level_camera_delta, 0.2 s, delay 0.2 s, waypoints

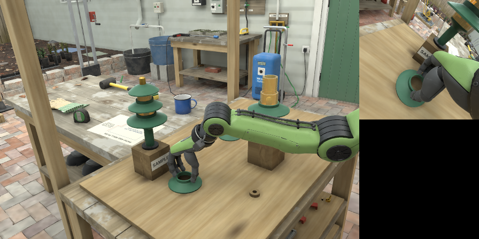R -20 501 740, 0 100 0, -79 0 61, 45, tips 15 17 124, 21 77 125, 4 78 125, -12 72 122. Base. Camera 546, -3 40 92, 100 7 0

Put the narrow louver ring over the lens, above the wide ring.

R499478498499501500485t501517497i499489498m500493499r500500500 B501500500
